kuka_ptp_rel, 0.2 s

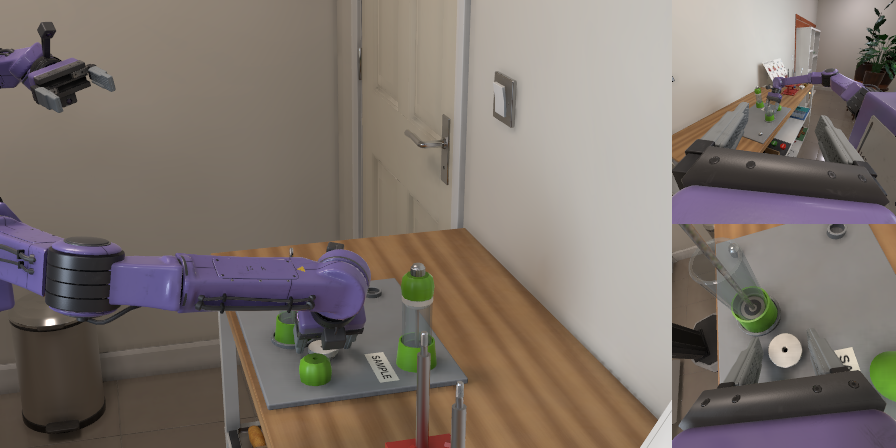R joints 122 79 46 73 116 89 -115, 513 -477 915, 23 63 -75, 94 -34 0, 63. L joints 160 80 47 140 8 -32 115, 338 58 1221, 13 -99 -7, -97 -12 -21, 94. Torso joints 691. Camera -171 -1675 1630, 48 80 -35, 86 -51 -1

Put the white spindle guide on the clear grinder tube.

R: PTP_REL {A1 0.07, A2 -0.01, A3 0.02, A4 -0.02, A5 -0.07, A6 0.14, A7 0.03}
R: GRIP(22.6)
